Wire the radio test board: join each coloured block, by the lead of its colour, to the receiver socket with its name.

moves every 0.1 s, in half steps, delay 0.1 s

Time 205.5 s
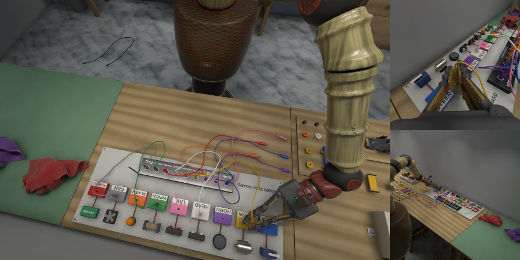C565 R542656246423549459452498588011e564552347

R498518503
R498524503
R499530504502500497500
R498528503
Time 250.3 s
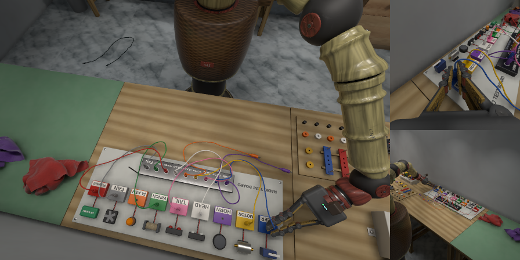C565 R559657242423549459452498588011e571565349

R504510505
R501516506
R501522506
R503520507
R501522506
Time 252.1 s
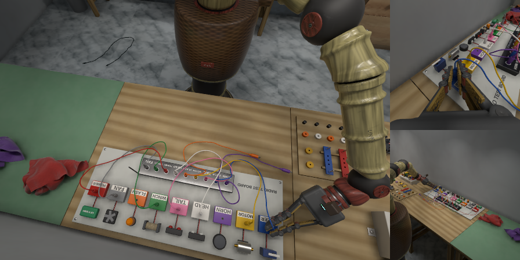C565 R558658242424550459452498588011e571564349

hold
hold
hold
hold
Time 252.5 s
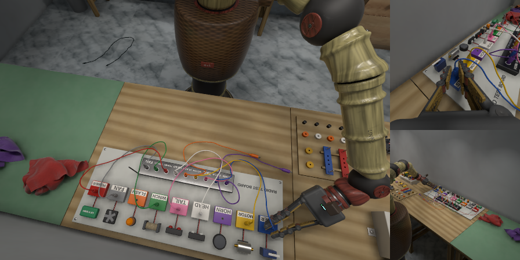C565 R559658242423550459452498588021e571565349

hold
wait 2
R504490508498500499500
R514480512497500498500
R526466518
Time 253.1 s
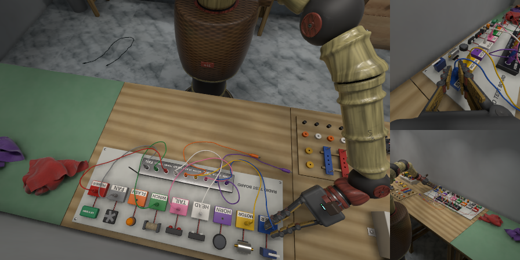C565 R559658243424550459452498588018e571564349

R537454523499500497503
R544440531501500496500
R545426533501500496500
R523424533
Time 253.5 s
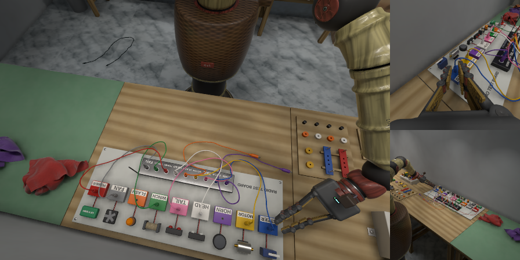C565 R566650246425551458451500587018e575555352

R494432533501502498500
R459454528
R436474522501502503500
R428500513498500506500
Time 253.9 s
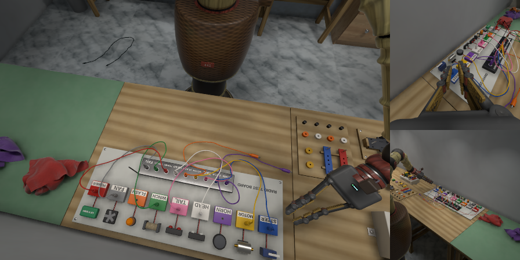C565 R567638252426552458451501587019e575539355

R436514505498500506500
R451530498497500505500
R464536492497502505500
R468542490
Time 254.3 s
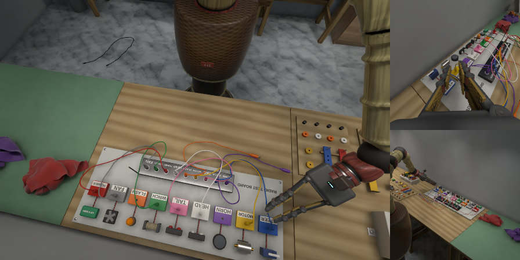C565 R554640253424549458451500587021e570537353

R471540490498500503500
R474534489498498503500
R478530492
R485520494499500502500
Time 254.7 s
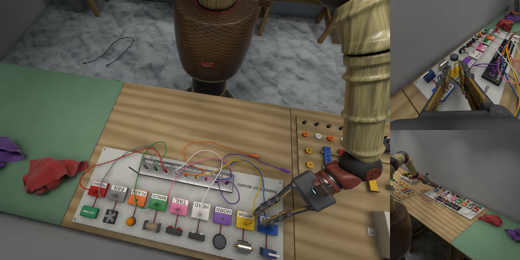C565 R549649250422546458452500588021e568546350

R489510498
R494504501
hold
hold
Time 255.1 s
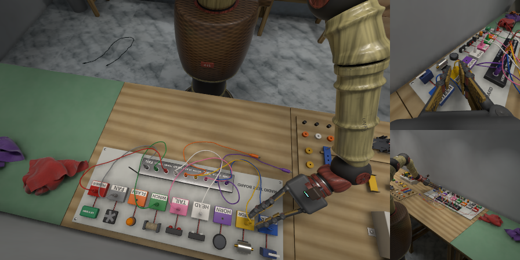C565 R547653249422546458452500588021e567550349

hold
hold
hold
hold
R499496502
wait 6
R493500500
R488504496
R480510494
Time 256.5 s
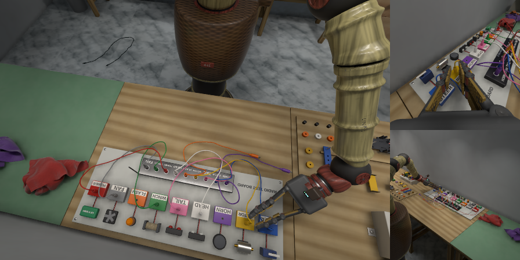C565 R546653249422546457452500588021e567550349

R477514491
R476514493
R482508495
R489498498
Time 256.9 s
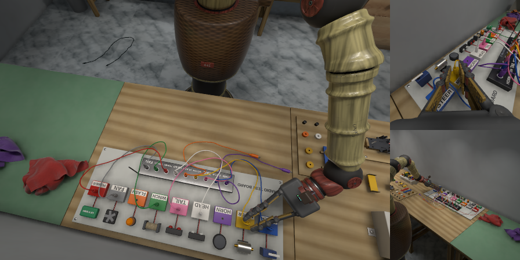C565 R543657247422546458452499588021e565553348

hold
hold
R499496502500500500479
hold
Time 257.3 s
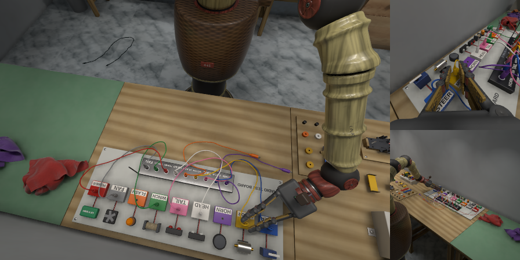C565 R541657246422546457452500588021e564554348

hold
hold
hold
hold
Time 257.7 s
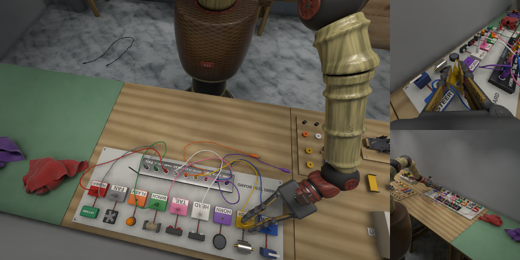C565 R541657246422545458452499588015e564554347

hold
hold
hold
hold
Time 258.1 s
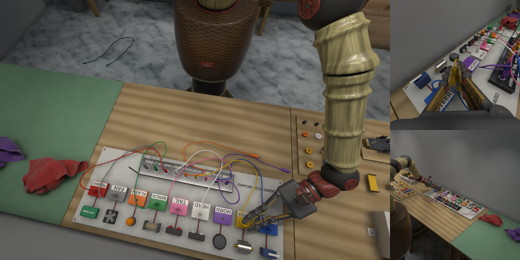C565 R541657246422546458452499588012e564554347

R496498502502500494500
R494498501506500487500
R493500500509500484500
R491500499507500486500
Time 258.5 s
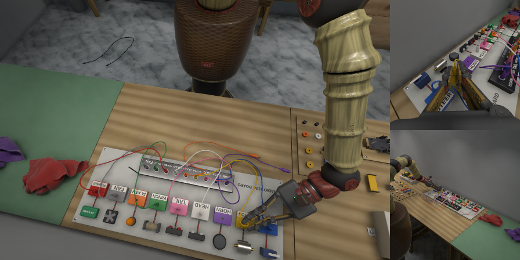C565 R541657246423549458452500588011e563552347

R493502500504500491500
hold
hold
R496508502
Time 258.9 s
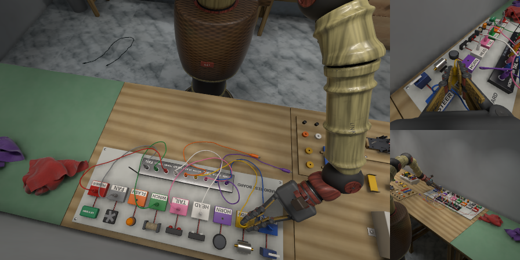C565 R541657246427556461452499588011e561548347

R496514502
R498522503
R498526503
R498526503
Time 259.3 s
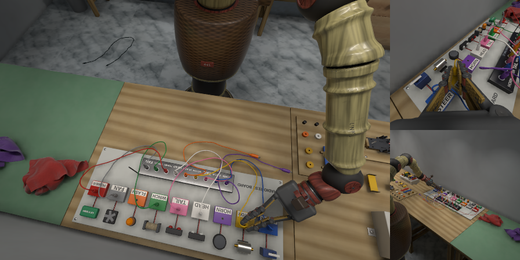C565 R541657246426555460452500588011e561550347

R495524504
hold
R498522503
hold
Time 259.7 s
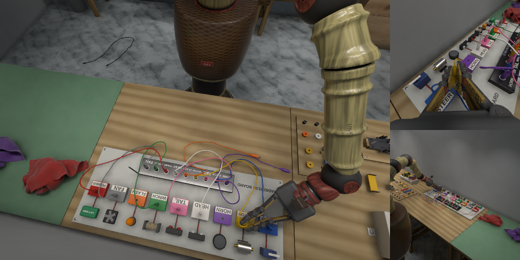C565 R540657246426554460452500588012e561552346

hold
R497520505501498496500
hold
hold
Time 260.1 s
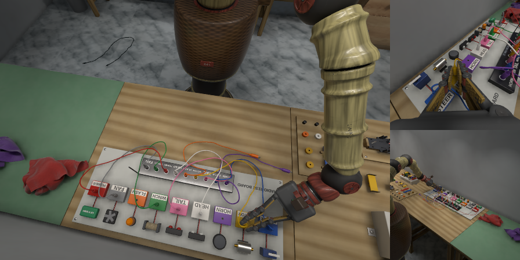C565 R540658246426554460452499588011e561552346

R498506503
R498496503
R498492503
hold
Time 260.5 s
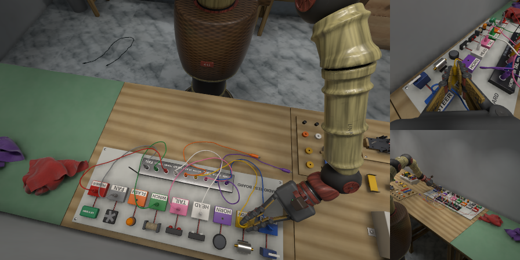C565 R540658246426555460452499588011e561550347

hold
R501494503
R499496502499500497510
R499496502498500499506
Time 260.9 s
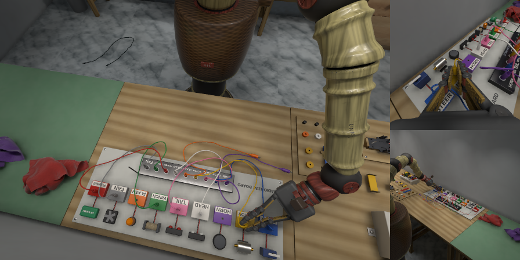C565 R540657246427555460452499588011e561549347

hold
hold
hold
hold
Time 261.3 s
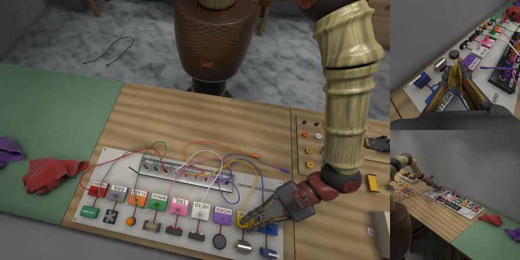C565 R540657245427555460452500588016e561549347

R497494505
R491480503
R487468501
R488470499
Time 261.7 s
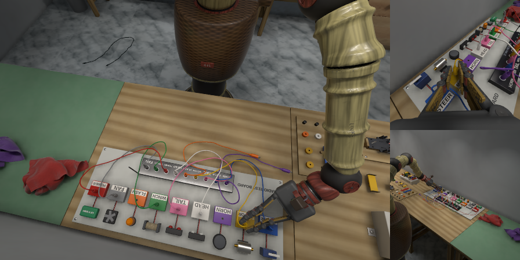C565 R540657245427555460452500588018e561547347

R493484503
hold
hold
hold
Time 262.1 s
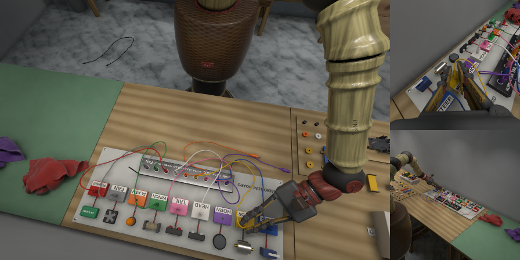C565 R539653245427556460452500588017e560544347

R498496503500500500500
hold
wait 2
R498492503
R498490503500500500483
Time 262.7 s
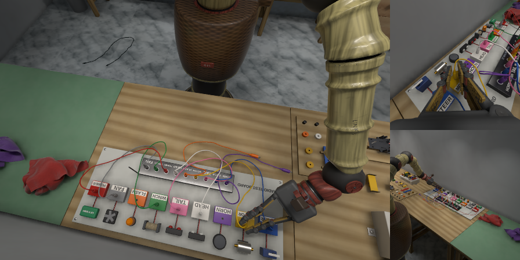C565 R539653245427556460452500588017e560544347

hold
hold
hold
hold
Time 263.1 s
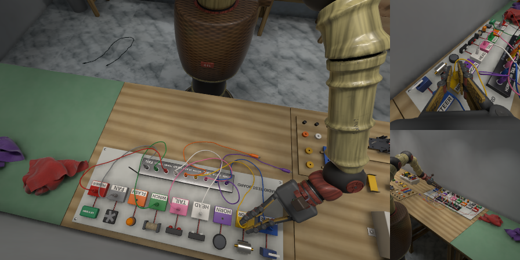C565 R539653245427556460452500588014e560544347

hold
hold
hold
hold
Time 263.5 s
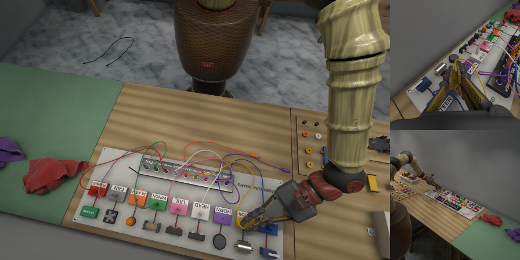C565 R539653245427556460452500588008e560544347

hold
R502502504495500507500
R507508505492500512500
R508512506490500515500
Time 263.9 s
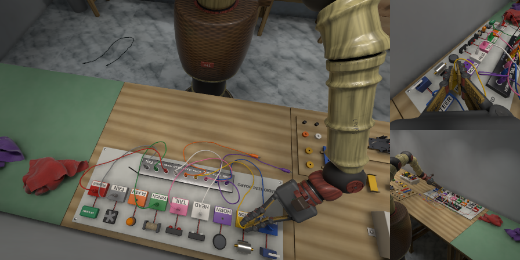C565 R539653245426555460452499588008e560545347

R508516506492500512500
R507524505
R505532503498498499500
R502540504
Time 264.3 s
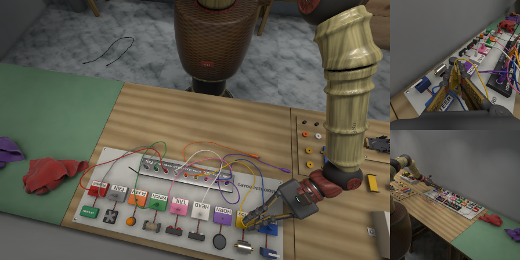C565 R540653246421544458453499588008e563553347

R498540503
R496540502
hold
R496538502503498495500
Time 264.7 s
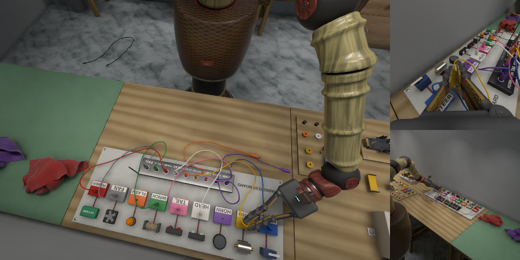C565 R541655246421543457452500588009e564556347

hold
hold
R498516503
R498498503
